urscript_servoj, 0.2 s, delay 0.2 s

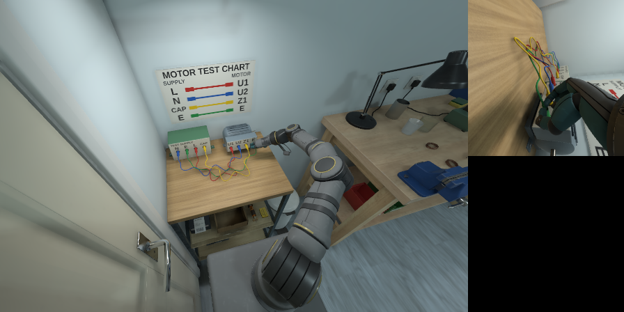R joints 55 73 51 61 11 59 -139, 609 -123 57, 56 16 -82, -3 98 18, 0, tips 14 29 91, 16 43 91, 6 37 61. Torso joints 571. Base. Head -14 48. Camera 17 138 693, 65 -17 -74, -25 -97 0
servoj([0.9560, 1.2688, 0.8871, 1.0688, 0.1847, 1.0266, -2.4321])
rq_move(255)
set_thumb([0.014, 0.029, 0.091])
set_index([0.016, 0.043, 0.091])
set_middle([0.006, 0.037, 0.061])
set_torso([0.571])
set_base([0.000, 0.000, 0.0000])
set_head([-0.2519, 0.8313])

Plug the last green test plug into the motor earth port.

servoj([0.9584, 1.2677, 0.8872, 1.0740, 0.1847, 1.0259, -2.4327])
rq_move(217)
set_thumb([0.014, 0.022, 0.090])
set_index([0.014, 0.057, 0.091])
set_middle([0.005, 0.037, 0.062])
